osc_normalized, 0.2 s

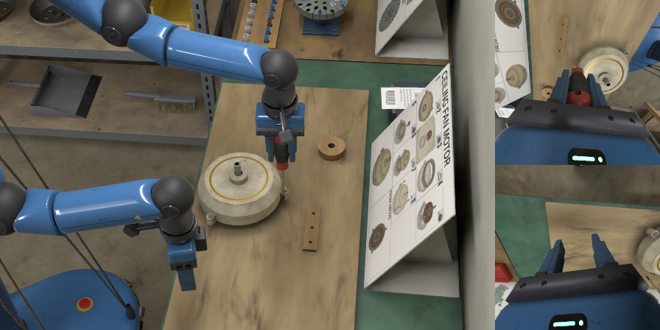R 490 -230 139, 0 0 -100, -15 99 0, 52. L 672 14 210, 0 -1 -100, -100 5 0, 33. Base. Camera 717 -1154 1436, -7 68 -73, 100 4 -6

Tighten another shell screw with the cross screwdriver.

[0.000, 0.000, 0.000, 0.000, 0.000, 0.000, -0.11, 0.030, 0.123, -0.004, -0.002, 0.006, 0.607, 1.00, 0.000, 0.000, 0.000]
